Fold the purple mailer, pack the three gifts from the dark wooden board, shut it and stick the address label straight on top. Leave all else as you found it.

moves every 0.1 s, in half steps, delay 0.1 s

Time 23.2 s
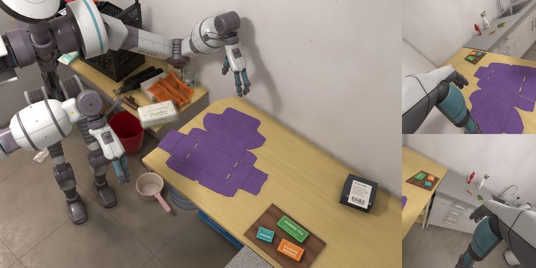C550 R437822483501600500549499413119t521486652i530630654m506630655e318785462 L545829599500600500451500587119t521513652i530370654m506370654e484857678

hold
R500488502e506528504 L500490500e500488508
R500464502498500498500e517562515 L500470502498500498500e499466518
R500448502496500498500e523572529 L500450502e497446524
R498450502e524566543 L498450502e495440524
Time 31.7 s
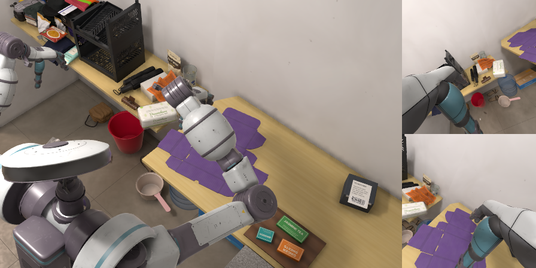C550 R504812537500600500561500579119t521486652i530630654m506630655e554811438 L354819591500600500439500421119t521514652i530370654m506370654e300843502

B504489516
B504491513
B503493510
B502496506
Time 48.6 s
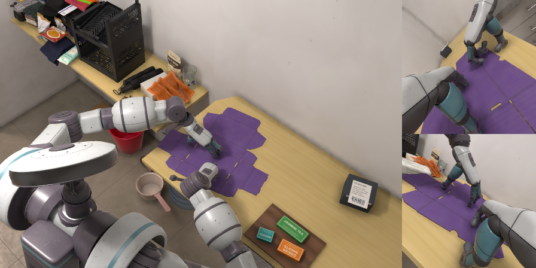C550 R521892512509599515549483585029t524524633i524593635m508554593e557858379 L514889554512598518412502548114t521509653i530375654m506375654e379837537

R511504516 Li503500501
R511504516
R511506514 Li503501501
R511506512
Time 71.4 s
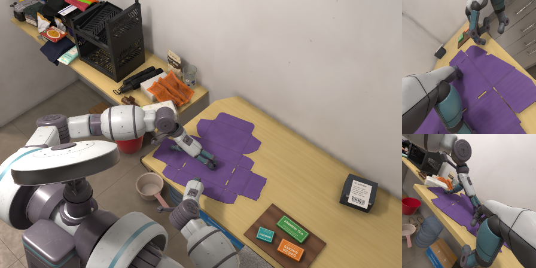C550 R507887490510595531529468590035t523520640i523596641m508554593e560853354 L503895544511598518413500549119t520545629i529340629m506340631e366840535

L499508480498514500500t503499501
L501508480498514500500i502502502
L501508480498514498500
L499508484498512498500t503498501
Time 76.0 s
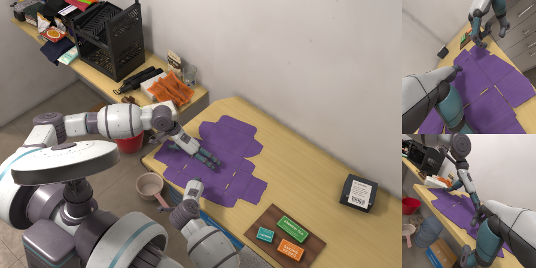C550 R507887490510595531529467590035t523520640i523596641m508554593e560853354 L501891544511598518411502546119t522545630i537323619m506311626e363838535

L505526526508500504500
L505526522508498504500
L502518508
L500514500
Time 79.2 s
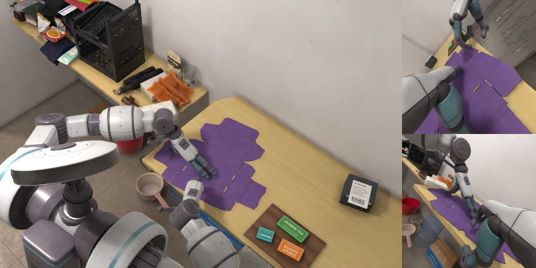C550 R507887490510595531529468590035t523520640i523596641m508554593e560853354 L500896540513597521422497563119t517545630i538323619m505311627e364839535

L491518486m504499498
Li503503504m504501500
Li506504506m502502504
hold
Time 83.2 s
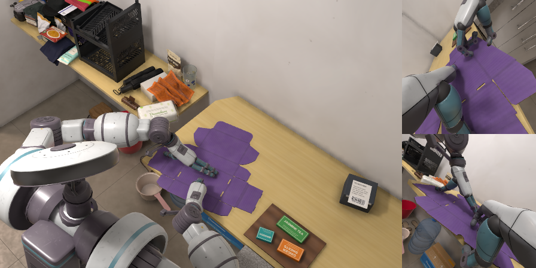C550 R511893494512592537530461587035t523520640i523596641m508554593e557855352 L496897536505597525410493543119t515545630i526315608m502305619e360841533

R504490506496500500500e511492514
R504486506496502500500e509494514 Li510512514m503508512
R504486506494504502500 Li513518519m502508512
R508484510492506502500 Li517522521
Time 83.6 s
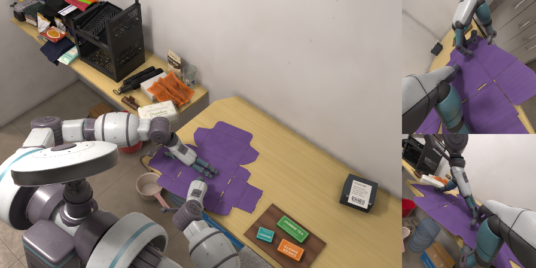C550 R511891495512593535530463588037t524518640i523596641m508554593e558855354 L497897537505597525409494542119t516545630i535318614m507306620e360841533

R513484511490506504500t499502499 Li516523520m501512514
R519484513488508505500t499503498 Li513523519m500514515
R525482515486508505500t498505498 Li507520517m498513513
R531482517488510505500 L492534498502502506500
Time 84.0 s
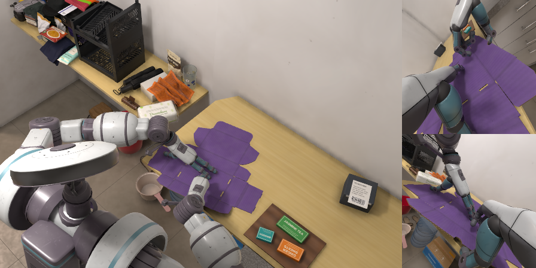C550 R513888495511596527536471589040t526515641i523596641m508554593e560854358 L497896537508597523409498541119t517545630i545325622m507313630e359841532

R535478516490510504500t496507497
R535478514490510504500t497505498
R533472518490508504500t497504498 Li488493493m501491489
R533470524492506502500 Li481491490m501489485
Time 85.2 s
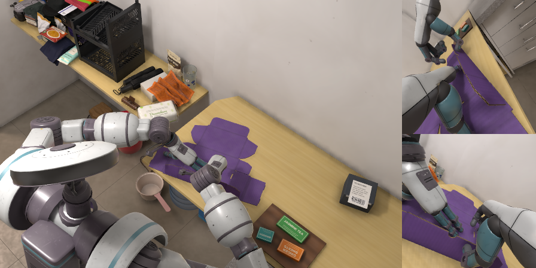C550 R529879513509598517545481587034t522521639i523596641m508554593e564850377 L497897536506597525409495542119t516545630i538317613m507306620e360841533

R511524523 Li516500496m497516518
R509520516t501500501 Li507498495m499519520
R504514506
R498504490t502502501
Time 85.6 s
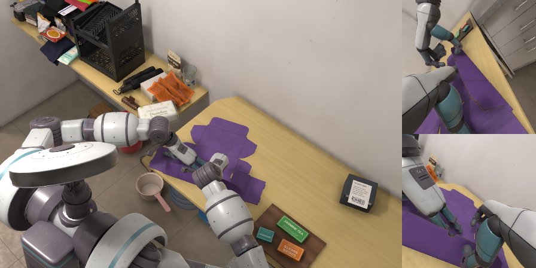C550 R530880515508598516545482587036t522519639i523596641m508554593e563850380 L497896536506597524409495541119t516545630i550317611m505308623e360841533

R489496475t502502501 Li483504507m503503503
R478488457 Li478504507m506501500
R479490445502492498500 Li478505507m510500498
R493496436502480498500e526460419 Li480503501m512504503
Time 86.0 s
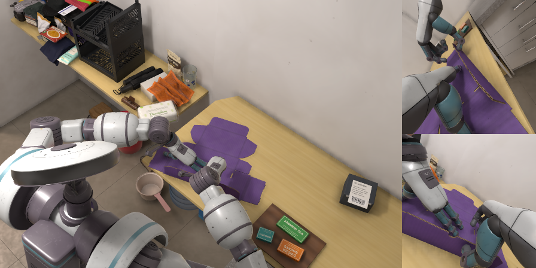C550 R527878509508598517545481587035t523520640i523596641m508554593e564851376 L496897536506597525410495543119t516545630i534319615m504307622e359841533

R509504437502468498500t501501500e535438404 Li490498495m512508508
R519506445502464496500t500499500e536430406 Li503493489m508512513
R526508457502462494500
R530508467502462492500t499499500
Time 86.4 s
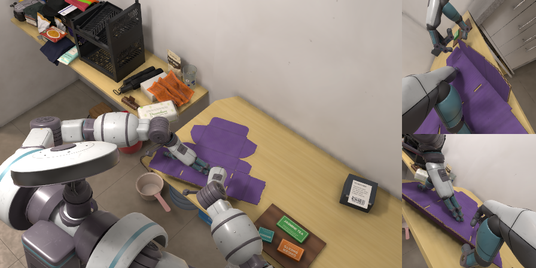C550 R529878496508598521524478595034t524521640i523596641m508554593e570840359 L496897536506597525410495542119t516545630i527319614m510307620e359841533

R533508470502462492500 Li509503504m493506509
R533508472502464492500 Lm489509511
R527506479502472494500 Lm485509511
R516506489500486498500 Li509498497m487514515
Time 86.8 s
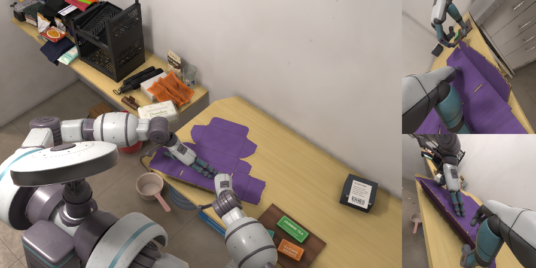C550 R536879490510596524497476597035t523520640i523596641m508554593e574827347 L496896536507597525410495543119t516545630i533320616m504308623e359841533

Li513495491m494515515
Li517494489m504515515
Li499502502m514497496
Li490502503m523496493
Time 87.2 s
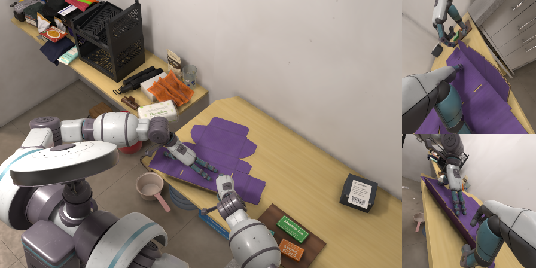C550 R537880489509596525494476597035t523520640i523596641m508554593e575823344 L496896536507597525410495543119t517545630i547316610m496311626e359841533

Li488504506m523496492
R500504502 Li489501501m523503499
R498504504 Li493498497m511508508
Li496496494m497512516
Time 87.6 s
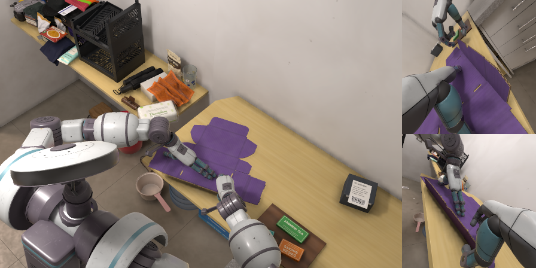C550 R537880489509596525494476597035t523520640i523596641m508554593e575823344 L496897536506597525410494543119t516545630i534318614m520305616e359841533

hold
R502502502
L496526504i503507509m479510513
L498522504496496496500m478515517
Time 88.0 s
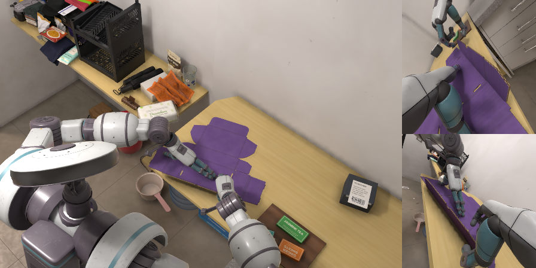C550 R536880489509596525494476597035t523520640i523596641m508554593e575823344 L496896536507597525410495544119t516545630i534315609m517306619e359841533

L498516504496494492500m478517518
L498512504494494490500i503506507m484520517
R500502504 L498510502494496490500i503507508m497513512
R498502508500506500500 L502512506i501503503m511503504
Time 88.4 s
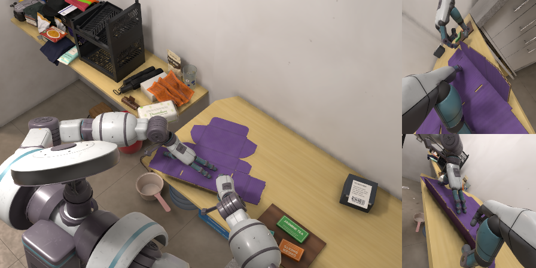C550 R537880490509597525494476597035t523520640i523596641m508554593e575823344 L497895536510597523410499543119t517545630i538324620m490321635e358841532

R495502514498512502500 L506514508496500494500
R493502518498514504500 L513516511496502496500
R495502520498516502500 L515516513496504496500
R497506520498516502500 L519518517e512500503
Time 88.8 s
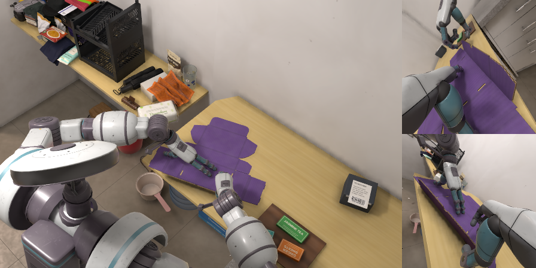C550 R535879492509597523502476597035t523520640i523596641m508554593e574827347 L498895538510597523410500543119t523546630i539326622m502320636e358841532

R499506520500516502500 L521518519496506496500
R501504522500518504500 L523518523
R499504524500518504500 L525518523496508496500
R499506526498518502500 L525518525
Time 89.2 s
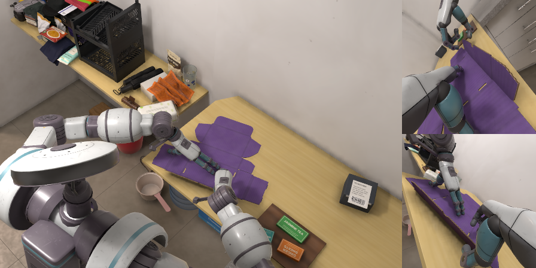C550 R535879496510597522515477596035t523520640i523596641m508554593e572833352 L502895542511597522411500545119t524546630i538326622m503319635e363840534

R499508526498518502500 L525518525498508494500
R501506526498520502500e490528537 L525518525
R501508526498518502500 L525518525496506496500
R501510526500518502500 L525518525496508496500
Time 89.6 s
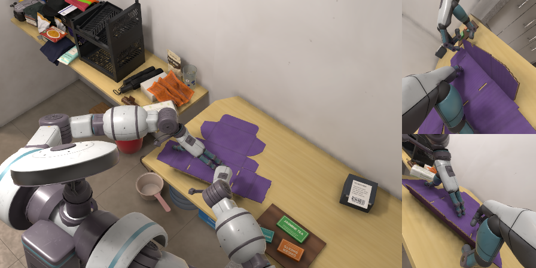C550 R535880501511597520528478593035t523520640i523596641m508554593e570840359 L507895546512597522412499548119t525546630i538326622m504319635e368840535

R501512526500518502500 L525518525
R501512526498518502500 L523518523498506494500
R501510526498518504500 L521518521496506494500
R501512526500516502500 L519518519496506496500
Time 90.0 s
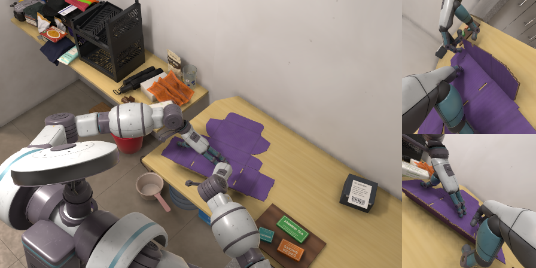C550 R535882506511598518540479589035t523520640i523596641m508554593e567846366 L512895551513597522414500551119t525546630i538326622m504319635e374839536

R499514524500516502500 L519518519496506496500
R499514522498516502500 L517518517
R499512520498514502500 L515518513496504494500
R499508514500508502500 L508518510
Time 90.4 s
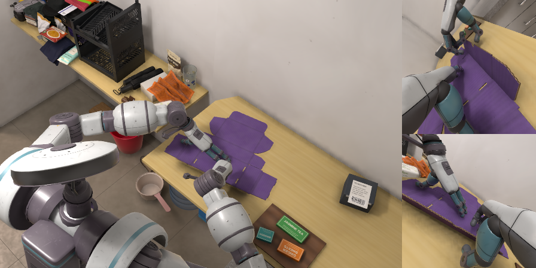C550 R534884510511598516551481584035t523520640i523596641m508554593e563852373 L515895554513597521415499553119t525546630i538326622m504319635e379839536

hold
R502504502
hold
hold
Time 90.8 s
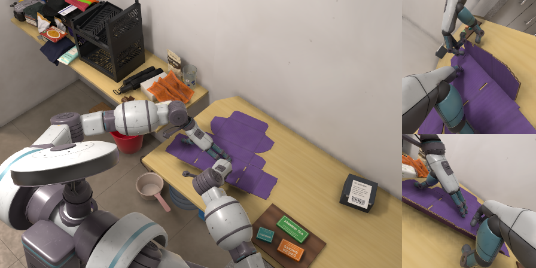C550 R534885511510598516553481583035t523520640i523596641m508554593e561853375 L515895555513597521415500553119t525546630i538326622m504319635e380839536

L502518502496504496500
L502516502t496495503i491528521m502549519
L500510502t496492507i491532524m503556520
L498502502t497488510i493531521
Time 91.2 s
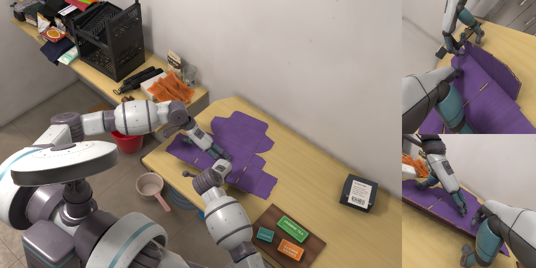C550 R534885511510598516553481583035t523520640i523596641m508554593e561853375 L516894554515597521416501554119t523545630i534337633m503330642e380839536

L492504506t499488510i498521513m503533510
L492498506t500489508i500516509
L494490506t501488508i500514508m503514504
L500488502i501514506m502511502
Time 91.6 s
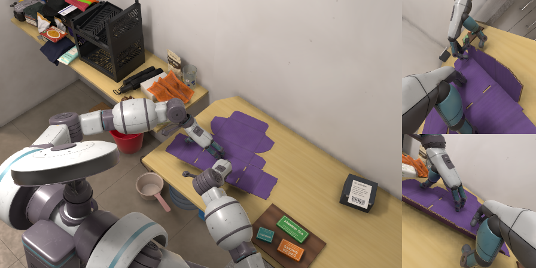C550 R534885511510598516553481583035t523520640i523596641m508554593e561854375 L516890554517597519416505554119t521532641i529363650m504364653e378839536

L506492498502498506500t500494503i500507503m501507501
L508494492502498506500t500495503i500505502m500505500
L508496492t500493504
L510496494500498504500t500490506i500503501
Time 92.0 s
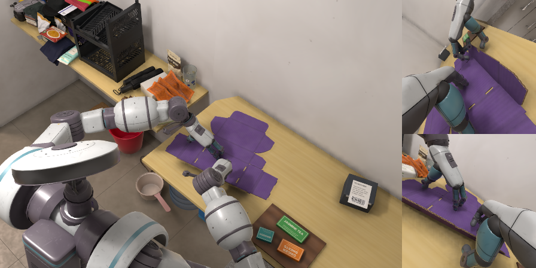C550 R534885511510598516553481583035t523520640i523596641m508554593e561853375 L517888554514597520416501554119t521523647i530372654m506374654e380837537

L510498494t500489505i500502500
L508498494500498502500t500489503i500505501m500503500
L508500492500498502500t500470504i500520503m500511501
L508498492500496504500t500501500i500499500m500499500
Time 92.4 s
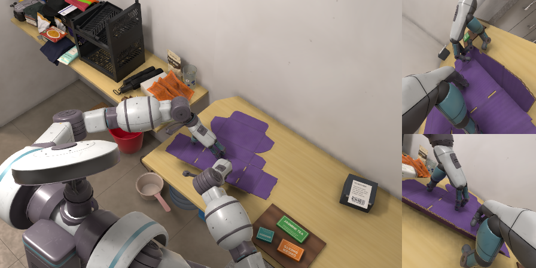C550 R534885512510598516553481583035t523520640i523596641m508554593e561853375 L519887553512597520415500552113t522510653i529377655m506376654e382837538

L508498492t500504500m500497500
L510498494500498502500
L510498494500498502500e510492504
L508498494500498502500m500499500
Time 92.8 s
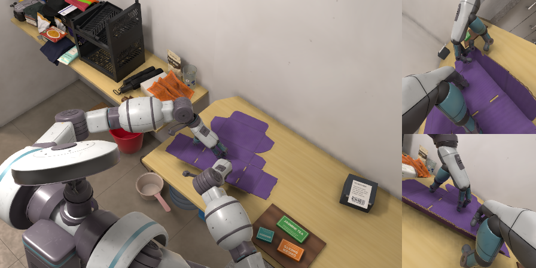C550 R534885511510598516553481583035t523520640i523596641m508554593e561853375 L520887551510597521414498551113t521509653i530376655m506375655e384836538

L508496494500498502500
L508498494500498504500
L508496494
L508498494500498502500
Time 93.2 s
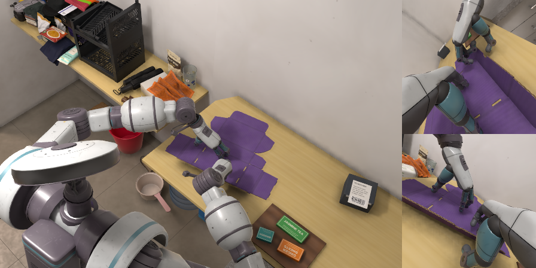C550 R534885511510598516553481583035t523520640i523596641m508554593e561853375 L522885550507597521413496549114t521509653i530375655m506375655e386835539

L508500492500498502500
L510496494500498502500
L510496494500498502500
L508498494
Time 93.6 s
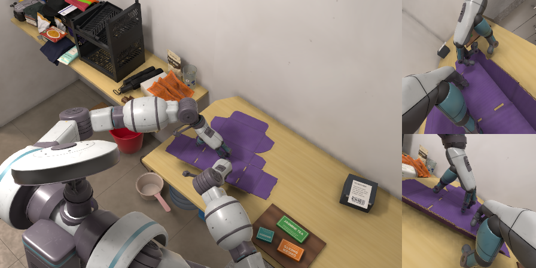C550 R534885511510598516553481583035t523520640i523596641m508554593e561853375 L524885549506598521412495548114t521509653i530375655m506375655e389834539

hold
L500500500500500502500
hold
hold
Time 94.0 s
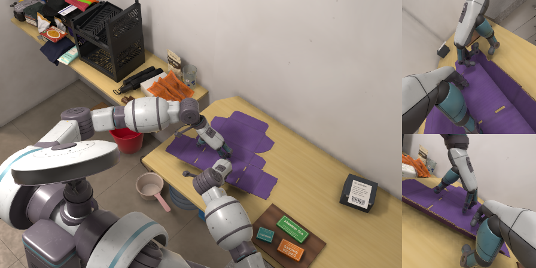C550 R534885511510598516553481583035t523520640i523596641m508554593e561853375 L524884548505598521412494548114t521509653i530375655m506375655e390834539

L500508500
L500516500
L500520500
L500518500
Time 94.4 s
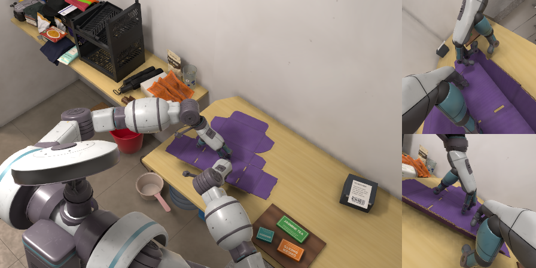C550 R534885511510598516553481583035t523520640i523596641m508554593e561853375 L524887548504598521412494548114t521509653i530375655m506375655e390834538

L500516500
L500520500
L500524500i501499499
L500528502
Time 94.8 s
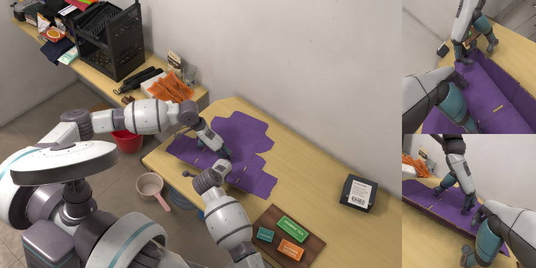C550 R534885511510598516553481583035t523520640i523596641m508554593e561853375 L524888548506598521412496548114t521509653i529375655m506375655e390836538

L500530502
L500532502502498506500
hold
L502530502i503501501
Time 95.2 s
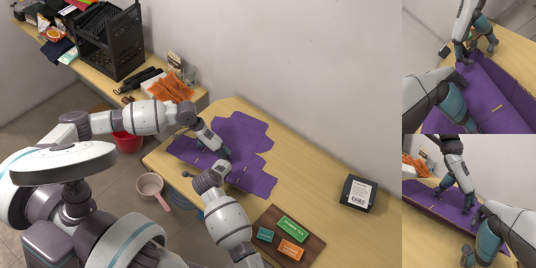C550 R534885511510598516553481583035t523520640i523596641m508554593e561853375 L524889548510598518412500548115t521509653i528374654m506375655e388837537

hold
hold
R523494515500494500500 Li503501501
R537486528500488500500 Li504501501
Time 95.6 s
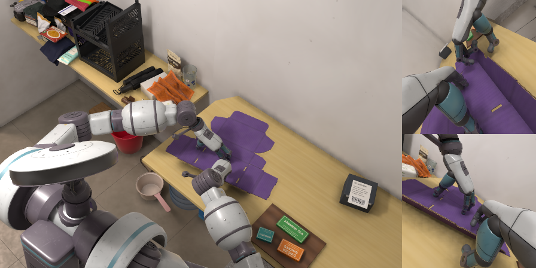C550 R534885511510598516553481583035t523520640i523596641m508554593e561853375 L524889548510598518412500548114t522509653i529374654m506375655e388838537

R538478536500490500500e521472517 L504528500
R528476535
R526478539 Li504501500
R526484543
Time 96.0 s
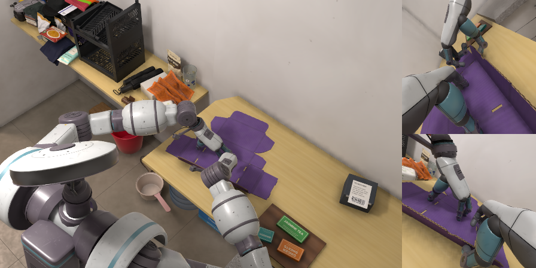C550 R540881518510598516548481586036t523519640i523596641m508554593e564849378 L524889548510598518412500547114t522510653i529375655m506375655e388837537

R528490547 Li504501499
R530498545 Lt499500500
R528506543t500502499
R526514539
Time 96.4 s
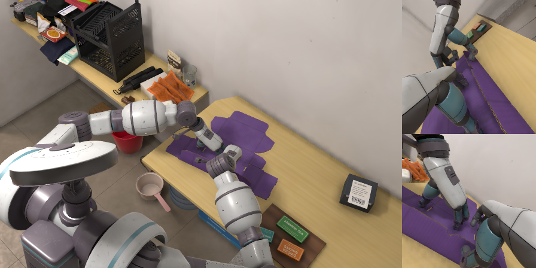C550 R545879526509598516548481586037t523518641i523596641m508554593e564849385 L525889548510598518412500547115t521510653i530374653m506375655e388838537

R522520533 Lt500499500i504502501
R517520527t499503499 Li504502502
R513518519
R511516514t501504498e500498504 Li505503502
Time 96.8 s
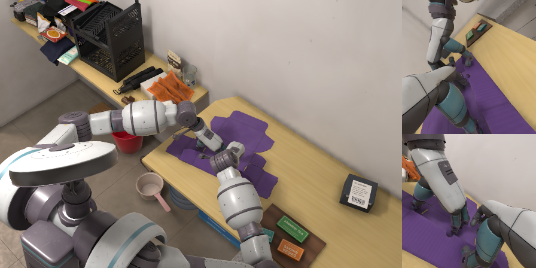C550 R548881531509598516548482586037t522518640i523596641m508554593e563849390 L525889548510598519412500547114t521509653i528373654m506375655e388837537

R502506500t501505498 Li505504501
R493494484 Li506504501
R482490465
R478488449502498500500t502502500
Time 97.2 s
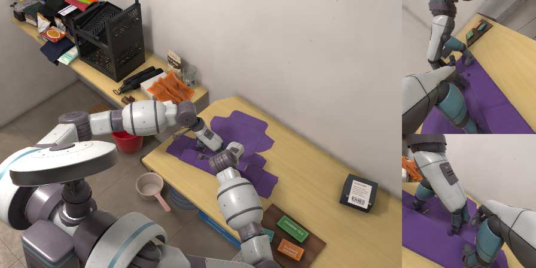C550 R547880529509598516548481586033t522522639i523596641m508554593e564848389 L525889548510598519412500547114t521509653i529374654m506375655e388837537

R485494437502486500500 Lt500501500i505505502
R501502432502472498500t501500501
R517506439502464496500t500499501
R526508449502462496500t500498501e536442418 Lt501500500i505506502
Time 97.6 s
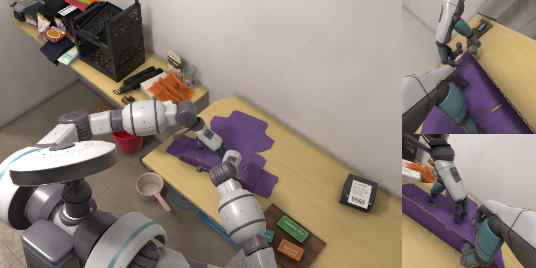C550 R544879517509598519536479591032t524523639i523596641m508554593e567846376 L525889549510598519411500547115t521510653i530374655m506375655e388837537

R528506461502462494500t500498500e533438432 Li505505501
R532506466502464492500e527440443
R535508470502464490500t499499500
R533508472502466492500
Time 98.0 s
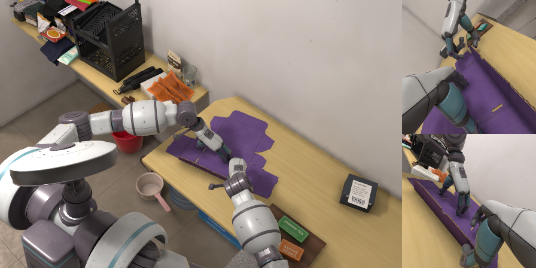C550 R550879509510597523510476597035t524521639i523596641m508554593e573834362 L525889548510598519411500547115t522510653i530374654m506375655e388837537

R521506483500478496500
R512504493 Li505506502
hold
hold
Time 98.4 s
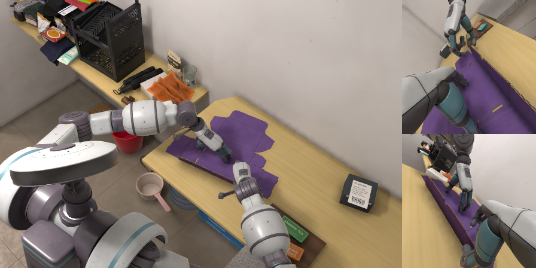C550 R554880506510597524496476597035t523520640i523596641m508554593e576827356 L525888548510598519411500546115t522510653i530374654m506375655e388837537

R506514504500494500500
R510528506500486500500 L498532498
R514536507500484502500
R512534509500482502500 L498534498
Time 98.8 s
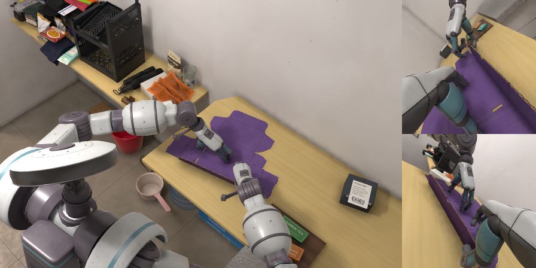C550 R554883506509596525490476597035t523520640i523596641m508554593e577826357 L525889548510598519411500546115t522510653i530374655m506375655e388837537

R513524511500474500500 Li505507502
R513512515500466500500
R513504519500464502500 Lt500499500
R511502523498462502500
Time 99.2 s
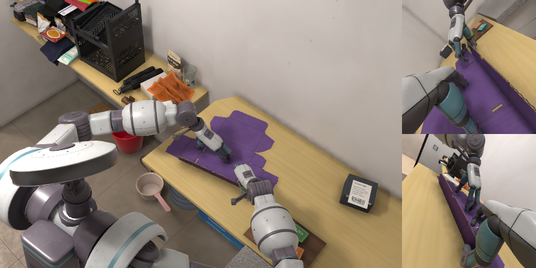C550 R556887509504596526471476593035t523520640i523596641m508554593e579822360 L525889548510598519411501546115t522510653i530374655m506375655e388838537

R509502526498462502500
R507500528500462502500
R501502530500462502500e496516552
R496502532500460500500e495518558 Li505508501
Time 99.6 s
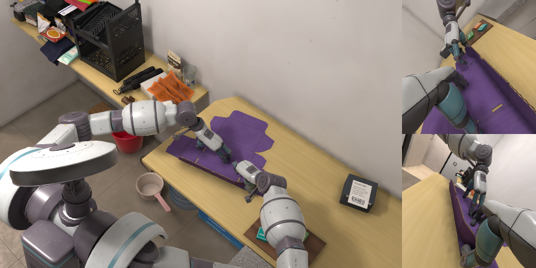C550 R557887514496596526447476582035t523520640i523596641m508554593e580821368 L525889548510598518411501546114t521509653i530374655m506375655e388838537

R490502533500460500500e491520565
R485502531498462500500
R479502529498462500500
R473504525498460500500 Lt499499500i505508502
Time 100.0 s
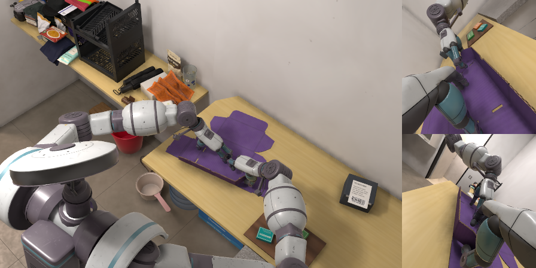C550 R554886519490596524427476564035t523520640i523596641m508554593e578825380 L525889548511598518411501547114t521509653i530374654m506375655e388838537

R467504522498460500500 Li505508503
R465504518498462500500
R459506512498464500500
R456508506498468500500e490504547
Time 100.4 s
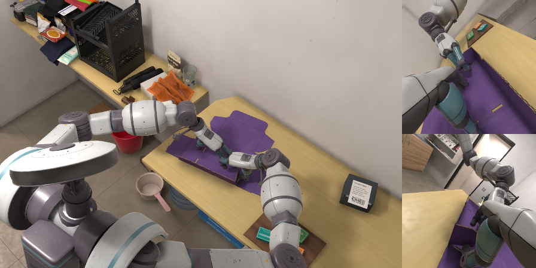C550 R546887523483596521412476541035t523520640i523596641m508554593e575828394 L525889548511598518411501546114t521509653i530374655m506375655e388838537

R456510500498480500500e495502526
R460510496 Lt500501500
R468508496498508500500
R476508495500518502500 Lt501500500
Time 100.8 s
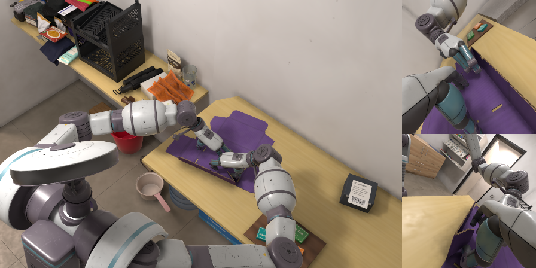C550 R537888523481597518408476531035t523520640i523596641m508554593e574829399 L525889548511598518411501547114t521509653i530375655m506375655e388838537

R484506495500520502500 Lt501499500
R492504494500514500500 Lt501498500
R512498503500496500500t501500500 Lt501497500i504509502
R529496511500480502500 Lt501496501
